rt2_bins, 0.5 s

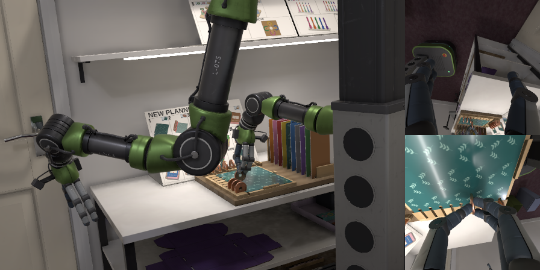R 501 -134 862, -4 28 -96, -97 22 11, 0, tips 0 -7 144, 12 9 146, -12 9 146. L 493 441 893, -2 -21 -98, 100 -7 0, 126, tips 0 75 145, 12 -74 147, -12 -74 147. Base. Camera -581 830 1295, 78 -59 -21, -61 -79 -8

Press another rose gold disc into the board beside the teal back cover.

0 136 155 125 126 123 131 255 128 128 128 128 128 128 128 128 128 128 128 128 128 128 128 0 128 128 128 128 128 128 128 128 128 128 128 128
